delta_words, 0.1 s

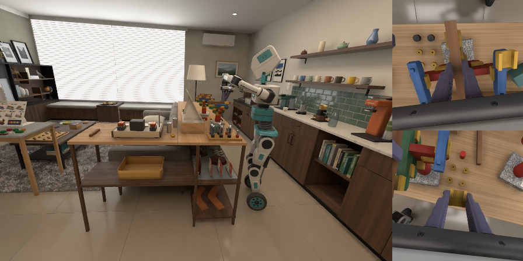R 340 277 2021, -39 91 -9, -21 0 98, 33. L 300 269 1865, 0 100 0, 23 0 -97, 19. Base. Camera 517, 1 31 95, 100 -5 0

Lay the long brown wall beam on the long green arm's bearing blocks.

R right 0 close 12 L down 8 away 1 tipaway 0 close 10 B500500500
